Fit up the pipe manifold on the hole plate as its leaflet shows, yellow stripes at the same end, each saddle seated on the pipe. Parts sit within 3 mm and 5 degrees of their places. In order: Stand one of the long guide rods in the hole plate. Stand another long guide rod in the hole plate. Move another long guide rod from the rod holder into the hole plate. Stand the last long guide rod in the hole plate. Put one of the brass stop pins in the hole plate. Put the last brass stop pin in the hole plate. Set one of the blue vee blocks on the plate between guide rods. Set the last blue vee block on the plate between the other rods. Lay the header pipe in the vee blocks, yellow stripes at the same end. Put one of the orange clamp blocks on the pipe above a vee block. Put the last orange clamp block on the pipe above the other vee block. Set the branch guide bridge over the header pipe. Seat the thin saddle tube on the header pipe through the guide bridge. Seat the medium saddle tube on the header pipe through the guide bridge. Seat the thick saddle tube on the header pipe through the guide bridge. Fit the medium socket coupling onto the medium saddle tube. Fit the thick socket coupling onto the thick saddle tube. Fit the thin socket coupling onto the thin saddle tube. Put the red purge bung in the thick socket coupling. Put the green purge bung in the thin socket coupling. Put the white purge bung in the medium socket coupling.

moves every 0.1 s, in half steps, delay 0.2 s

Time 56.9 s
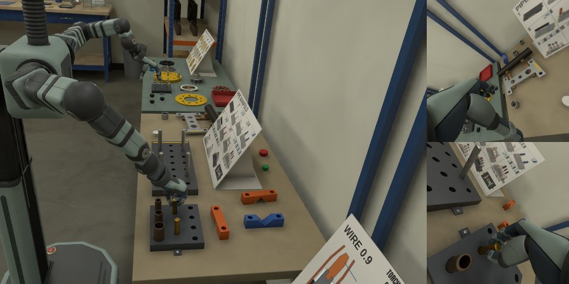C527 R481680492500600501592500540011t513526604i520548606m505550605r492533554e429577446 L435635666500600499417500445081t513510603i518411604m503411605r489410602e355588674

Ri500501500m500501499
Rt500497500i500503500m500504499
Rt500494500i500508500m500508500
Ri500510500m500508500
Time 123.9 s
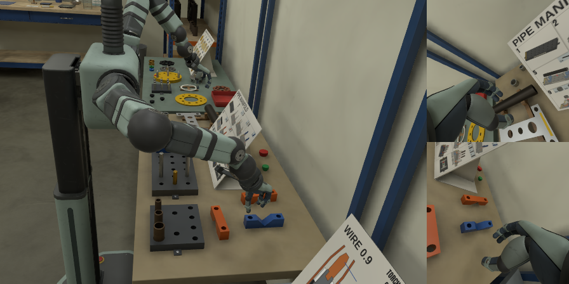C527 R543661469499600500569501572040t512513605i520566605m505566606r492534556e475578421 L498635655500600500417500445037t512486604i520435605m505436605r492466555e432532634

R514530532500460500500
R513530533500460500500
R513530533500462497500
R513530531500462497500
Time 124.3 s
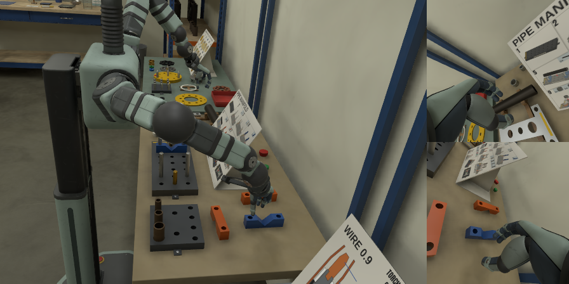C527 R546668476499600500546500589040t512513605i520566605m505566606r492534556e487578430 L498635655500600500417500445037t512486604i520435605m505436605r492466555e432532634

R511530532500462500500
R511530532500462500500
R513530533500462500500
R514530532500462500500
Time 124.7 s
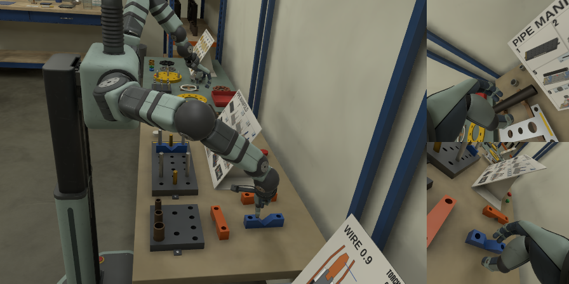C527 R549674483500600500520500598040t512513605i520566605m505566606r492534556e497581440 L498635655500600500417500445037t512486604i520435605m505436605r492466555e432532634

R514528532500462500500
R510524528500468500500
R507520522500474500500
hold
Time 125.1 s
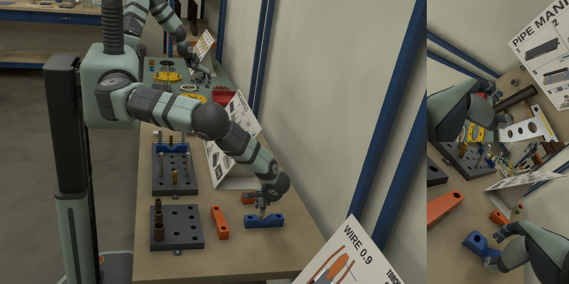C527 R552681489500600500492500600040t512513605i520566605m505566606r492534556e505587451 L498635655500600500417500445037t512486604i520435605m505436605r492466555e432532634

R499502501499496499500
R499498499
hold
hold
